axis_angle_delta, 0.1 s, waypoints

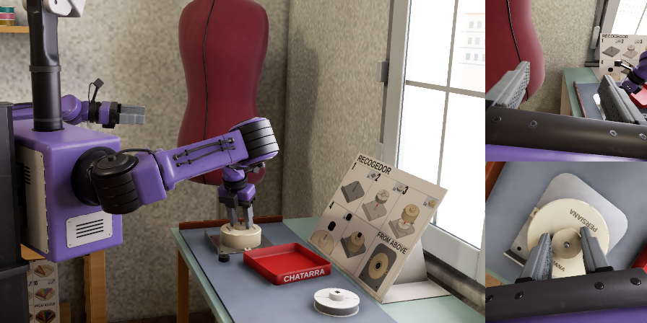R 581 -82 772, 30 10 -95, 30 -95 0, 39. L 499 281 1044, 81 -59 -7, -59 -80 -12, 94. Base. Camera -565 -1204 1313, 70 68 -22, 70 -71 2

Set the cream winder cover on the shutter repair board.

right position: 0.0 0.0 6.9; rotation: -0.24 -0.35 0.91 0.7; gripper: 2.9
left position: 0.1 0.0 0.1
base: 0.0 0.0 0.0
